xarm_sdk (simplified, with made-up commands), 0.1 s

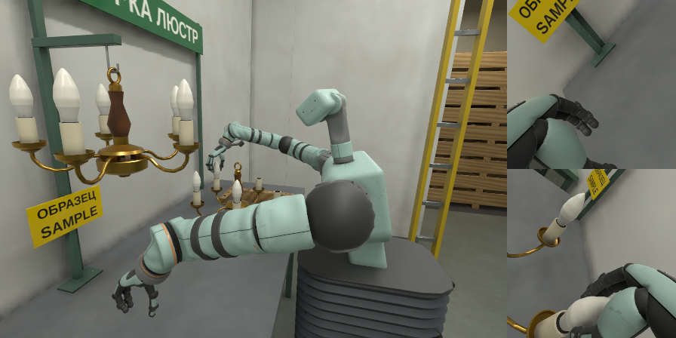R 623 -217 210, 1 0 -100, 65 76 0, 28, tips 10 19 104, 20 59 105, 6 60 105. L 498 482 86, 0 -1 -100, -100 0 0, 45, tips 12 -10 104, 20 -68 105, 6 -68 105. Base. Camera 162 852 498, 25 -94 -24, -97 -26 2
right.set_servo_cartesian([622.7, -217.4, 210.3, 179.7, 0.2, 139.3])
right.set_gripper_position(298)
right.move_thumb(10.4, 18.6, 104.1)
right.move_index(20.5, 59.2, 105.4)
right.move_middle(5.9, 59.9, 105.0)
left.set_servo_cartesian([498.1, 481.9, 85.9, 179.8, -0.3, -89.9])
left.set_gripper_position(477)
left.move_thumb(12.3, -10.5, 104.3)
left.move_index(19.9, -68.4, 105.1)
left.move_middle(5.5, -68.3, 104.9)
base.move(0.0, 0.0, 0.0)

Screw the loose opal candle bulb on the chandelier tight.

right.set_servo_cartesian([622.2, -218.0, 209.8, 179.9, 0.1, 139.4])
right.set_gripper_position(138)
right.move_thumb(16.2, 34.7, 100.1)
right.move_index(18.6, 51.2, 103.4)
right.move_middle(4.9, 51.5, 102.5)
left.set_servo_cartesian([497.8, 481.8, 86.1, 179.9, -0.3, -89.9])
left.set_gripper_position(478)
left.move_thumb(12.5, -11.1, 104.2)
left.move_index(19.9, -68.6, 105.1)
left.move_middle(5.5, -67.9, 104.9)
base.move(0.0, -0.1, 0.0)
